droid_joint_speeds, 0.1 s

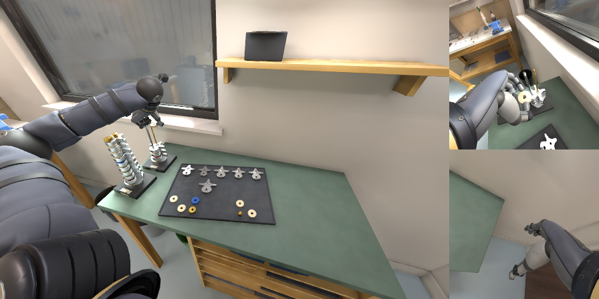R joints -13 121 20 110 99 -52 36, 515 -359 279, 0 0 -100, 100 0 0, 96, tips 15 -12 123, 21 106 124, 4 106 125, -13 107 122, -28 104 102. L joints 130 82 -116 102 -125 105 -59, 469 593 260, 36 10 -93, 27 -96 0, 16, tips 17 -25 107, 18 -68 108, 7 -45 63, -10 -43 56, -22 -41 51. Torso joints 649. Base. Head 30 36. Camera 125 44 556, 70 41 -59, 51 -86 0

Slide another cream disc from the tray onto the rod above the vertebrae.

[0.00, 0.00, 0.00, 0.00, 0.00, 0.00, 0.00, 0.00, 0.000, 0.000, 0.000, 0.000, 0.000, 0.000, 0.000, 0.000, 0.000, 0.000, 0.000, 0.000, 0.000, 0.000, 0.000, 0.03, -0.03, 0.16, -0.67, -0.12, -0.24, -0.65, 0.99, 0.000, 0.000, 0.000, 0.000, 0.000, 0.000, 0.000, 0.000, 0.000, 0.000, 0.000, 0.000, 0.000, 0.000, 0.000, 0.000, 0.000, 0.000, 0.00, 0.00, 0.00]
